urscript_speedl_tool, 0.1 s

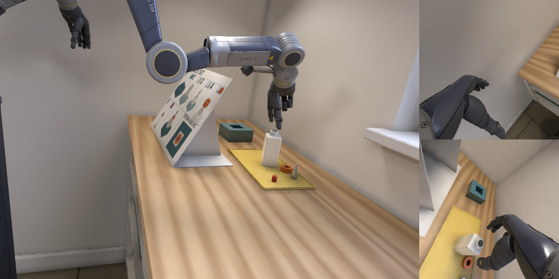R 227 193 870, 21 98 -1, 4 0 100, 70, tips 15 5 125, 24 89 125, 6 90 125, -10 40 66, -21 39 60. L -463 53 1115, 0 100 0, -1 0 -100, 96, tips 15 12 123, 21 -106 124, 4 -106 125, -13 -107 122, -28 -104 102. Base. Camera 1184, 4 30 95, 99 -12 0

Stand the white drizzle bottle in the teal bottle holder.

speedl(in_tool([0.024, 0.007, 0.101, 0.02, 0.01, 0.09]), a=5) # right
rq_move(80) # right
set_thumb([-0.001, 0.029, 0.001]) # right
set_index([0.000, -0.022, 0.000]) # right
set_middle([0.000, -0.016, 0.000]) # right
set_ring([0.000, 0.000, 0.000]) # right
set_little([0.000, 0.000, 0.000]) # right
speedl(in_tool([0.000, 0.000, 0.000, 0.00, 0.00, 0.00]), a=5) # left
rq_move(0) # left
set_thumb([0.000, 0.000, 0.000]) # left
set_index([0.000, 0.000, 0.000]) # left
set_middle([0.000, 0.000, 0.000]) # left
set_ring([0.000, 0.000, 0.000]) # left
set_little([0.000, 0.000, 0.000]) # left
set_base([0.000, 0.000, 0.00])
